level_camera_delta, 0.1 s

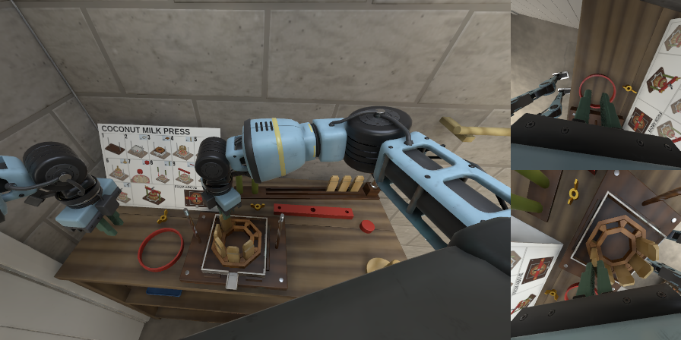R -87 480 305, 0 100 0, 65 0 -76, 7. L -356 446 246, -2 100 -1, 8 2 100, 18. Base. Head -16 45. Camera 618, 0 71 71, 100 0 0

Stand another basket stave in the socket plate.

R501505500501500501493
